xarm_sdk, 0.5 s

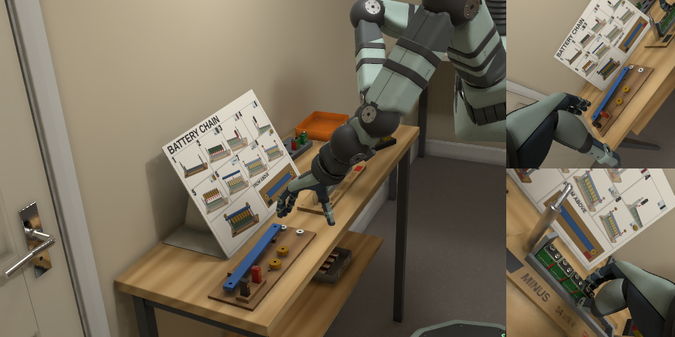R 435 -58 851, 1 -5 -100, 96 -27 2, 16, tips 13 24 104, 20 53 105, 5 53 105, -9 36 47. L 411 419 995, 0 0 -100, -94 34 0, 81, tips 13 10 103, 18 -89 104, 3 -89 105, -11 -90 102. Base. Camera 204 1479 1623, 26 -86 -43, -97 -25 -7
right.set_servo_cartesian([434.8, -57.6, 850.9, 178.8, 2.4, 74.3])
right.set_gripper_position(171)
right.move_thumb(12.6, 23.9, 104.4)
right.move_index(19.6, 52.7, 105.4)
right.move_middle(5.2, 52.8, 105.3)
right.move_ring(-8.9, 36.4, 47.0)
left.set_servo_cartesian([410.7, 418.9, 994.7, 179.8, 0.1, -110.0])
left.set_gripper_position(850)
left.move_thumb(12.6, 10.3, 103.3)
left.move_index(17.7, -89.0, 104.3)
left.move_middle(3.4, -89.5, 105.3)
left.move_ring(-10.6, -90.1, 102.1)
base.move(0.0, 0.0, 0.0)

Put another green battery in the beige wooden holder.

right.set_servo_cartesian([435.5, -59.6, 872.9, 178.8, 2.4, 74.3])
right.set_gripper_position(300)
right.move_thumb(12.6, 18.4, 104.4)
right.move_index(19.5, 60.2, 105.5)
right.move_middle(5.2, 58.8, 105.3)
right.move_ring(-8.8, 34.0, 54.4)
left.set_servo_cartesian([410.8, 419.0, 994.8, 179.8, 0.1, -110.0])
